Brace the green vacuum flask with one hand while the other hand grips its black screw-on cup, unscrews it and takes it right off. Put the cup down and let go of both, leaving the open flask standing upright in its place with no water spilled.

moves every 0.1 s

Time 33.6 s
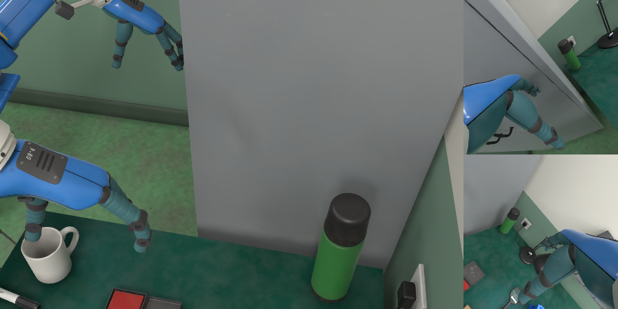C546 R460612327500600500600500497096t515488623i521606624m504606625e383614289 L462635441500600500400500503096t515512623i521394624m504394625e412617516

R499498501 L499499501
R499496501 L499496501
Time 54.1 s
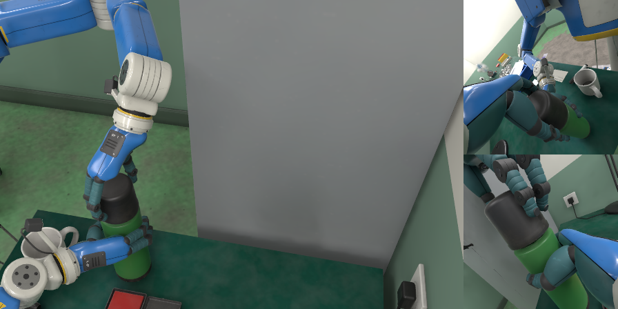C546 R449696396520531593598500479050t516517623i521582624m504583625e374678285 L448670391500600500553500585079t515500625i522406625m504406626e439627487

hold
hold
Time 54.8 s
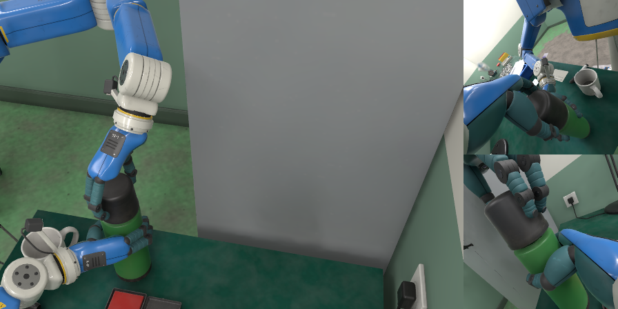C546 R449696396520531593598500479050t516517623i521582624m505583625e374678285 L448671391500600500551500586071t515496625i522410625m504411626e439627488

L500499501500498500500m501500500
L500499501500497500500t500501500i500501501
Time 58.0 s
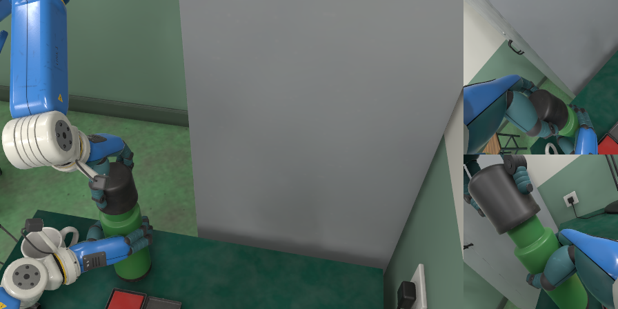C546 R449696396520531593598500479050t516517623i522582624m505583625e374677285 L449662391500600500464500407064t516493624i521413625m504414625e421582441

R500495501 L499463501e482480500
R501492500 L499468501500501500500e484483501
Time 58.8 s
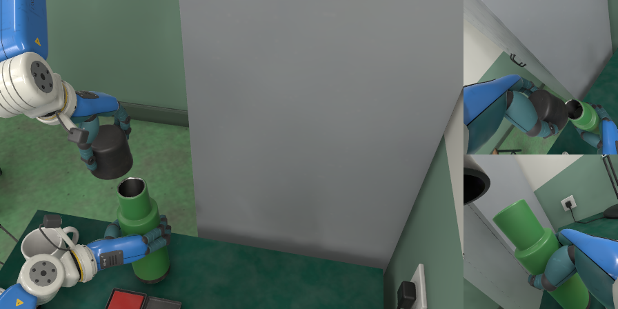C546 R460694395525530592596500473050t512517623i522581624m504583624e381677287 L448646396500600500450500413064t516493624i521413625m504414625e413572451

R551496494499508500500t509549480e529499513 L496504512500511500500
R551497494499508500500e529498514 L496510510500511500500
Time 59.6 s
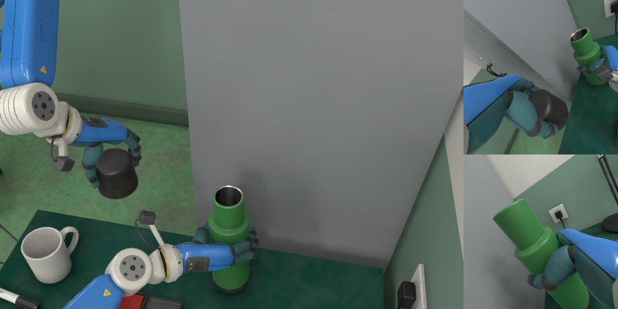C546 R504694388544531584589500454050t513517623i522581624m504583624e403678301 L447668401500600501425500434064t516493624i521413625m504414625e419577455

R550495494499508499500t509549480e527496524 L498554498499511500500
R550495494499508500500e528495526 L498555498499511500500
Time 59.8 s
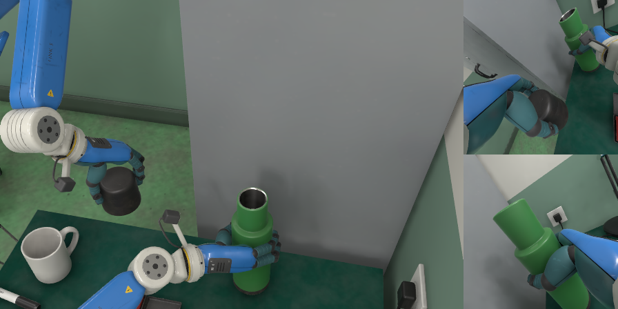C546 R515694387548530582586500449050t514517623i522581624m504583624e408677305 L447680400499600500420500440064t516493624i521413625m504414625e424582453

R550495494499508500500e528494529 L499554497500511499500
R550495494499509500500e528493532 L499554495500511499500
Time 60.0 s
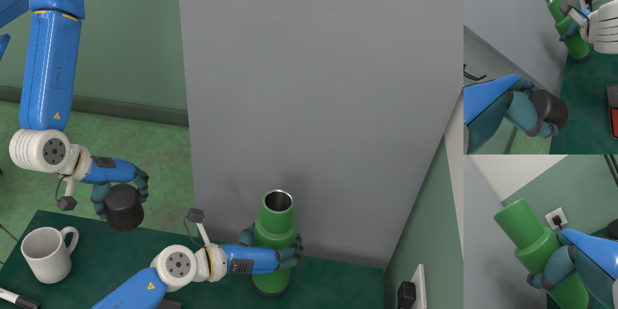C546 R525694385552531579583500445050t515517623i521581624m504583624e413676311 L447691400499600501416500446064t516493624i521413625m504414625e428588449

R550495493499509500500e528491535 L499552494499510499500
R548495494499508500500e527490538 L500547495499508500500
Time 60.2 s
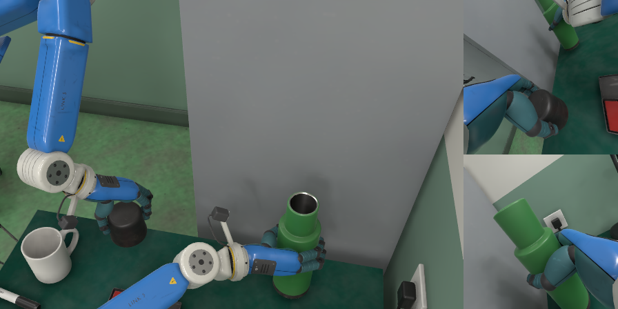C546 R536694384557531576580500440050t515517623i521581624m504583624e419675317 L448703398500600501412500452064t516493624i521413625m504414625e430595444

R542496495499507499500e525490538 L500541496499505500500t501459492m501513498
R533497497499506499500e520490534 L499533498499503499500
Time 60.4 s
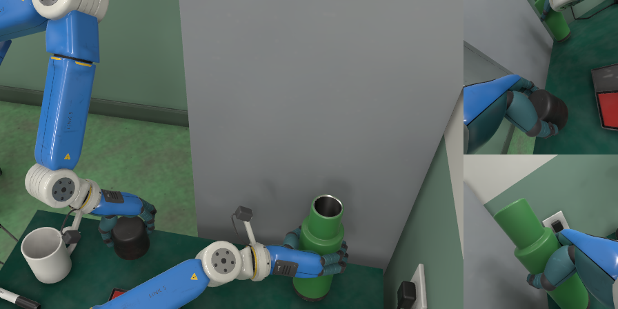C546 R546694382560530574577500437050t515517623i521581624m504583624e424673325 L448712397499600500410499456064t515493624i521413625m504414625e433602441

R521499497499504500500 L498524500e510527498
R512499498499503500500 L498516500e511527506
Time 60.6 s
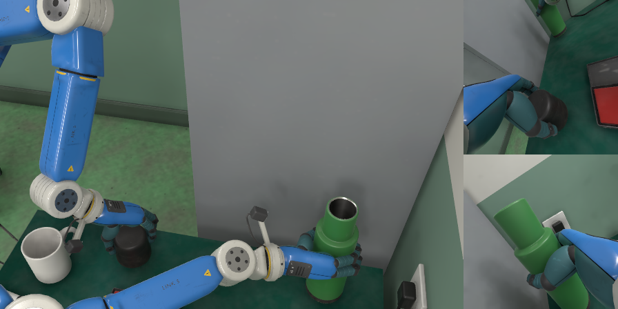C546 R551695382562530572576500434050t515517623i521581624m504583624e427672330 L448718397500600500410500457064t514493624i521413625m504414625e434607440

R505500499 L498510501500500500500e508520506
R501501500 L498506501
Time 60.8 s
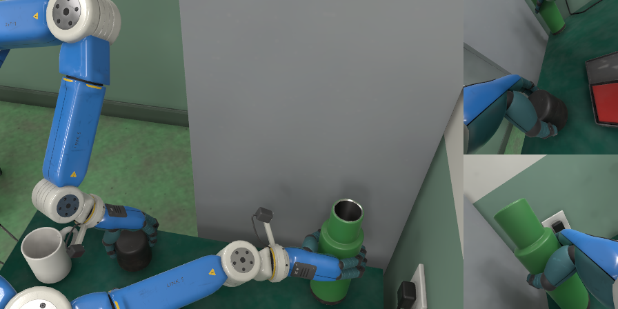C546 R553696381563531571575500434050t515517623i521581624m504583624e428672333 L448720397500600500410500457064t514493624i521413625m504414625e436611441

hold
Lt505459492
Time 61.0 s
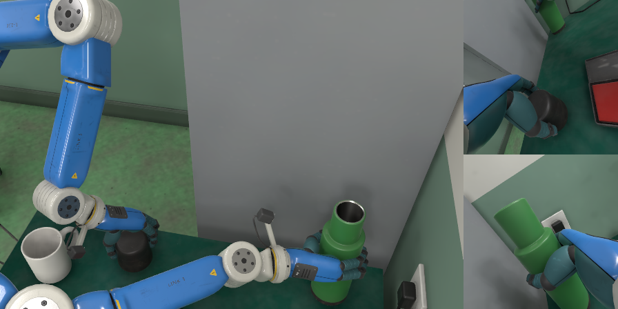C546 R553696381564531571575500433050t516517623i521581624m504583624e428672333 L448721397500600500410500457064t513493624i521413625m504414625e436612441

hold
hold
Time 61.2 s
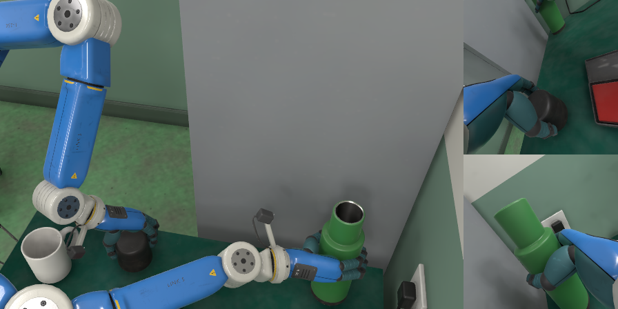C546 R553696381564531571574500433050t516517623i521581624m504583624e428672333 L448721397500600500410500457064t514493624i521413625m504414625e436612441

L499498501
hold
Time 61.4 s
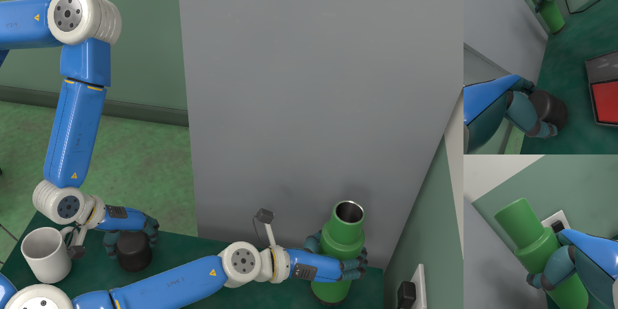C546 R553696381564531571574500433050t516517623i521581624m504583624e428672333 L448721397500600500409500457064t514493624i521413625m504414625e436612441

hold
hold
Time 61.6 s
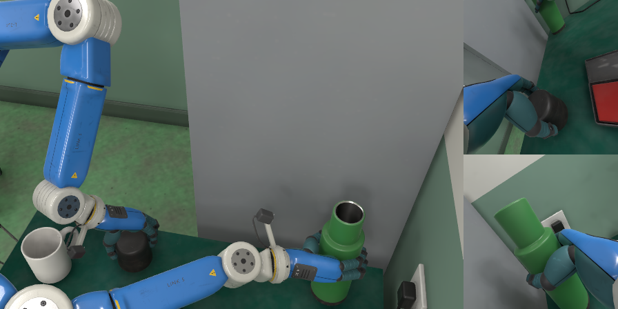C546 R553696381564531571574500433050t516517623i521581624m505583624e428672333 L448721397500600500410500457064t514493624i521413625m504414625e436612441

R498499502t504532492i499482499m500486496 L498499501t502474497i499516499m501508499
R498500502t501506499i500497500m500497499 Lt500496500i500503500m500501500
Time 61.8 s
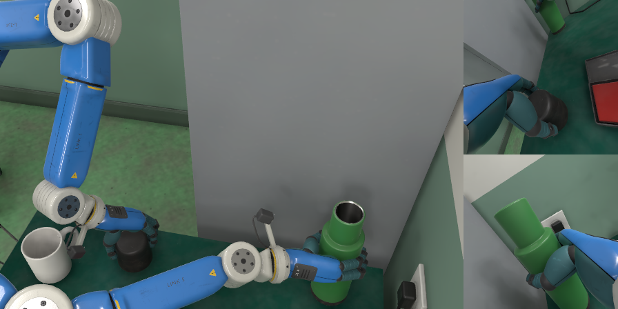C546 R553697381564531571574500433051t516517623i521582624m505583624e428672333 L448721397500600500410500457065t514493624i521413625m504414625e436612441

Rt500498500i500501500m500502500 Lt500502500i500498500m500498500
Rt500497500i500503500m500503500 L498498500t500504500i500497500m500497500
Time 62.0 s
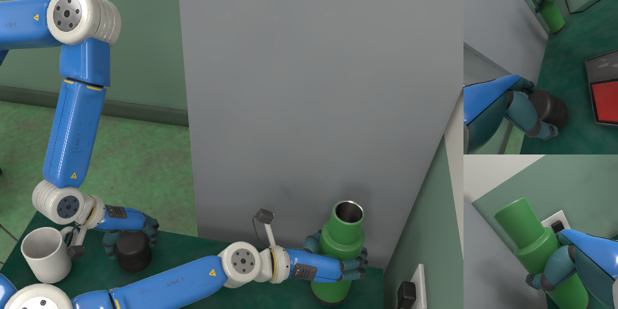C546 R553697381564531571574499433054t516515623i522584624m505584624e428672334 L448721397500600500410500457068t514495624i522412625m504412625e436612441

Rt500490500i500506500m500507500 Lt500509499i500493500m500493500
Rt499476500i500519500m500521500 L499497501t501515499i499487500m500483500
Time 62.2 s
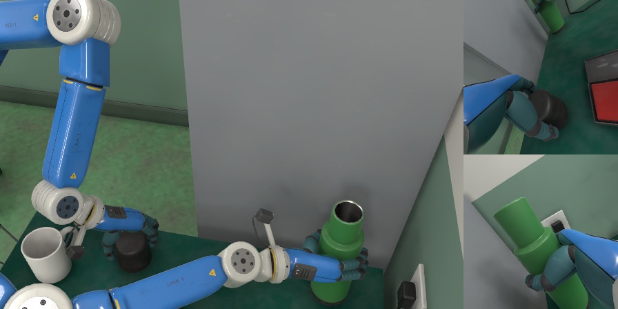C546 R553697381564531571575499433060t516512623i522587624m505587624e428672334 L448721397500600500410500457074t514498624i522409625m504410625e436612441

R498499500t499476500i499521499m500521501 L499495501t501511500m500488500
Rt500484500i499517498m500512500 L499493501t501504500i500496499m500495499
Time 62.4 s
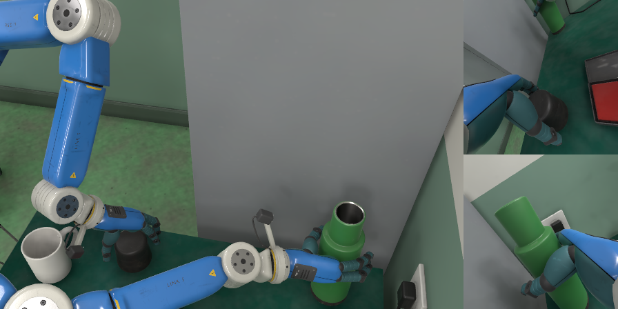C546 R553697381563531571575499433093t515494624i522602624m505603625e428672333 L448720397500600500410500457095t515509624i521398625m504398626e436611441

R497498500t500495500i499509497m500502500 L499487501i500501500
R496498499i499502499 L499479502
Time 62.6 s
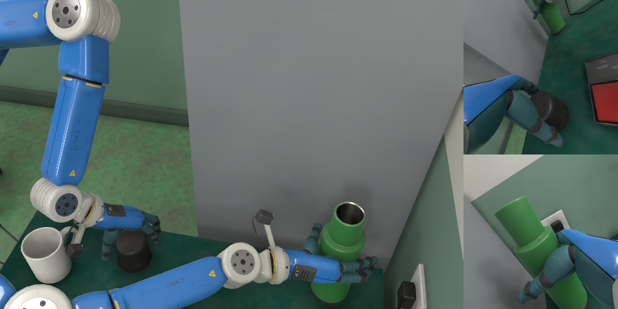C546 R553697381563531571575499433096t515489623i521610622m504605625e428672333 L448718397500600500410500457093t515508624i521400625m504399625e436610442

R495497497i500499500 L500470502t500499500
R493496494i500496502 L499465501
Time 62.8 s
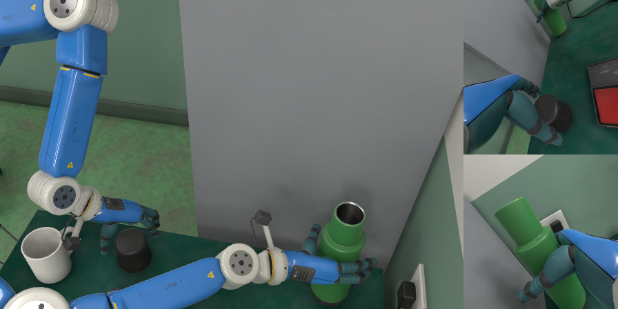C546 R552697380563531571575500433096t515489624i520610622m504605625e427673332 L448713397500600500410500457093t515507624i521399625m504400625e435606444

R489495488i501494503 L500463502e492473512
R483496481 L500462504
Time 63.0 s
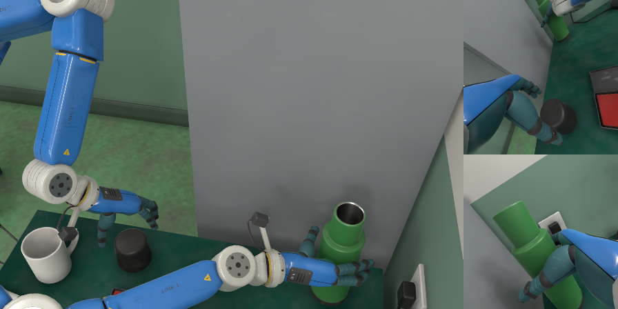C546 R550696378564531571574499433096t515490624i521607623m504605625e426673328 L448706397500600500410500457092t515507624i521399625m504400625e434601446

R475494472 L500464507
R469493466 L500467509
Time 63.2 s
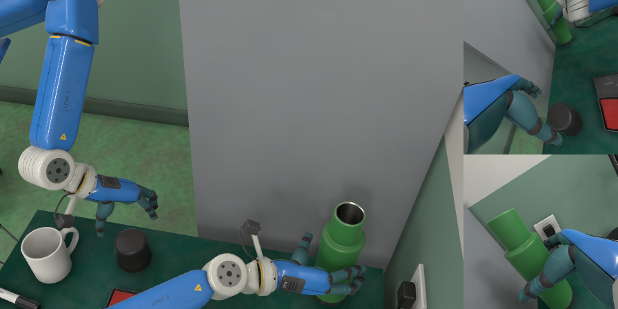C546 R546696373564531570574499433096t515490624i521604625m504605625e422674321 L448698398500600500410500457092t515507624i521399625m504400625e432596450

R467491464e474498455 L501473510
R468491465e474494458 L501479509
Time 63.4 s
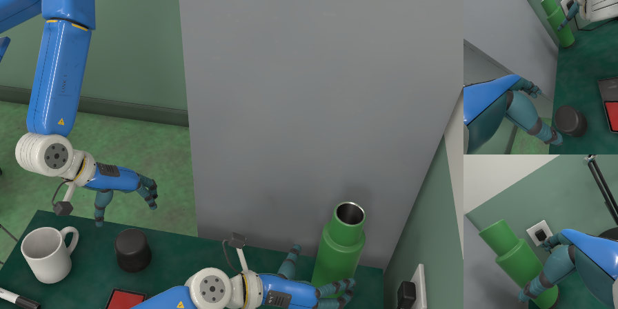C546 R539694365564531570574499433096t515490624i521604625m504605625e416674312 L449693400500600500410500457092t515507624i521399625m504400625e431592454

R473493471e478494467 L500485507
R480494479e484495478 L500490504
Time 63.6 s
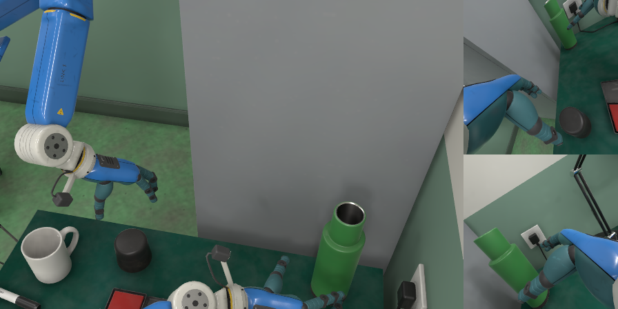C546 R533693359564531570574499433096t515490624i521604625m504605625e411673304 L449690401500600500410500457092t515507624i521399625m504400625e430590456

R489496490 L500495502
hold
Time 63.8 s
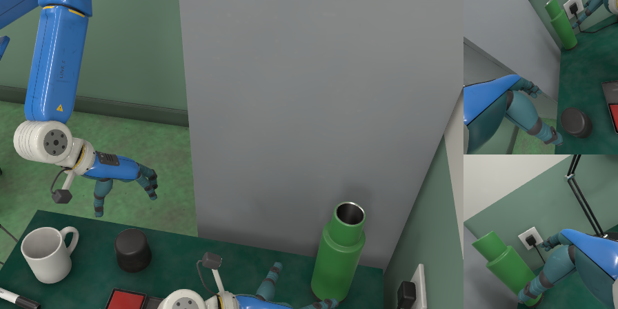C546 R531693356564531570574499433096t515490624i521604625m504605625e408672301 L449689401500600500410500457092t515507624i521399625m504400625e429589457

hold
hold
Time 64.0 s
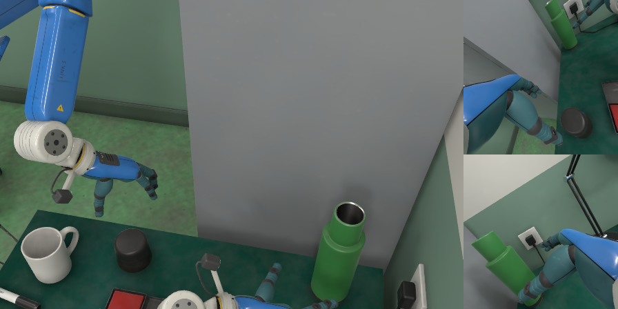C546 R531693356564531571574500433096t515490624i521604625m504605625e408672301 L449689402500600500410500457092t515507624i521399625m504400625e429589457

hold
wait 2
R500498502 L498498501
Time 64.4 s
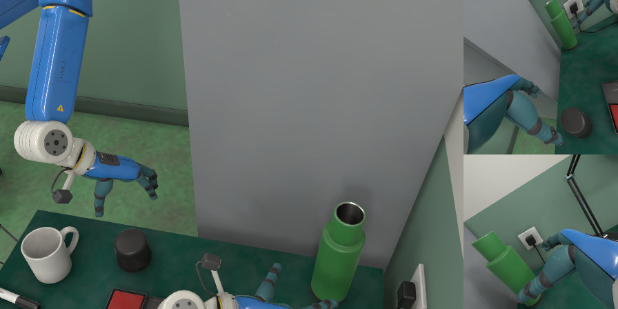C546 R531693356564531571574500433096t515490624i521604625m504605625e408672301 L449689402500600500410500457092t515507624i521399625m504400625e429589457

hold
hold
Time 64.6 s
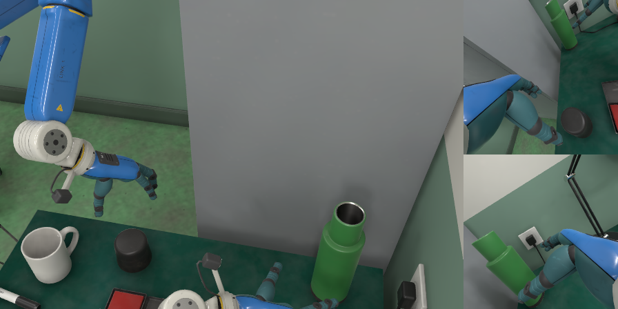C546 R531693356564531571574500433096t515490624i521604625m504605625e408672302 L449689402500600500410500457092t515507624i521399625m504400625e429589457

hold
hold
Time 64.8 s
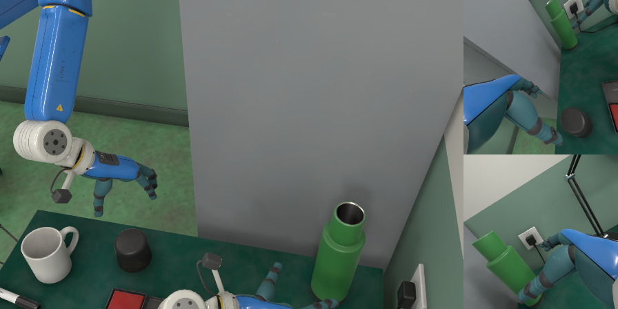C546 R531693356564531571574500433096t515490624i521604625m504605625e408672302 L449689402500600500410500457092t515507624i521399625m504400625e429589457

hold
hold
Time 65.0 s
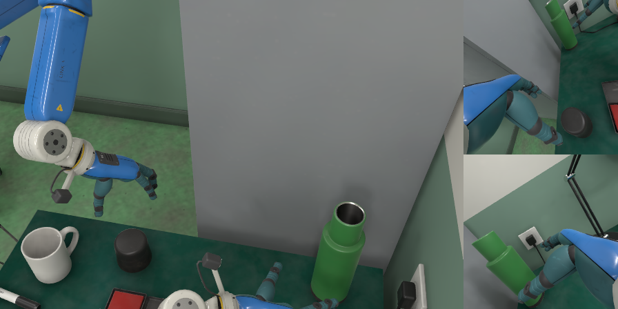C546 R531693356564531571574500433096t515490624i521604625m504605625e408672302 L449689402500600500410500457092t515507624i521399625m504400625e429589457

hold
hold
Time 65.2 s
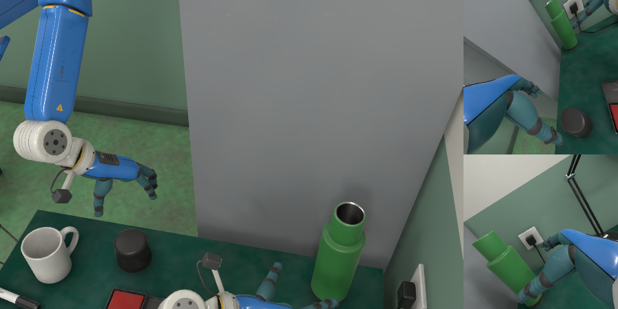C546 R531693356564531571574500433096t515490624i521604625m504605625e408672302 L449689402500600500410500457092t515507624i521399625m504400625e429589457

done
